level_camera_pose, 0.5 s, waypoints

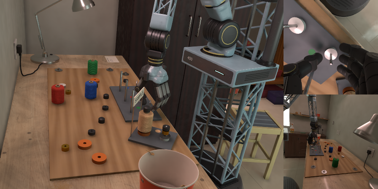R 97 559 1164, 1 100 -1, 84 -1 -55, 39, tips 0 -32 175, 30 28 177, 0 30 178, -30 28 177. Camera 623, 4 41 91, 99 -11 0
R524640541501600499584499445039t500500500i500500500m500500500r500500500

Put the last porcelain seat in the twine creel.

R514615545501600499582498443042t500498500i500504501m500501500r500504501
